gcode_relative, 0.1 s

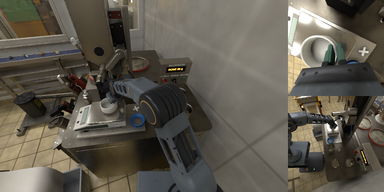R 548 356 161, 33 32 -89, 68 -73 0, 11. Base. Camera 22 167 701, 72 0 -69, 0 -100 0

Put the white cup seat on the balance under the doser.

G91 G1 X0.0 Y0.0 Z0.0 A0.0 B0.0 C0.0 S0.4
